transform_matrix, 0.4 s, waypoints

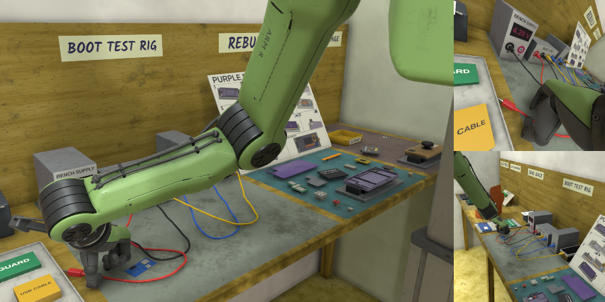R 287 -468 -3, 3 -5 -100, -64 -76 2, 8, tips 17 30 107, 18 64 108, 6 43 74, -10 40 67. Base. Camera 378 137 426, -47 -83 -32, -87 49 0
matrix: 0.764 -0.644 0.035 0.287 -0.642 -0.765 -0.052 -0.468 0.060 0.017 -0.998 -0.003; gripper: 0.008; thumb: 0.017 0.030 0.107; index: 0.018 0.064 0.108; middle: 0.006 0.043 0.074; ring: -0.010 0.040 0.067
base: 0.000 0.000 0.000

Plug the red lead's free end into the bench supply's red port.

matrix: 0.495 -0.855 0.156 0.284 -0.816 -0.519 -0.253 -0.501 0.297 -0.002 -0.955 -0.004; thumb: 0.017 0.031 0.106; index: 0.017 0.064 0.108; middle: 0.007 0.043 0.074
